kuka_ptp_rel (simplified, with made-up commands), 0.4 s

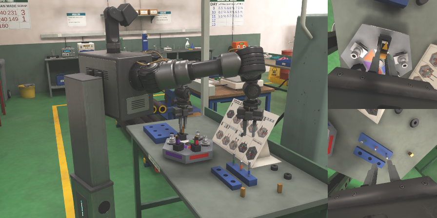R joints 113 58 -127 105 -70 7 -70, 470 -450 233, 0 0 -100, 42 -91 0, 28. L joints 92 0 -115 86 -66 3 -114, 502 26 142, 0 0 -100, 94 -35 0, 15. Torso joints 899. Base. Camera -721 -1260 751, 62 74 -27, 76 -65 -2

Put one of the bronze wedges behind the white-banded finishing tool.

R: PTP_REL {A1 0.03, A2 0.06, A3 0.00, A4 0.10, A5 -0.01, A6 -0.04, A7 0.03}
L: PTP_REL {A1 -2.99, A2 -0.66, A3 -1.72, A4 -2.54, A5 1.89, A6 -1.77, A7 -1.55}
L: GRIP(0.0)
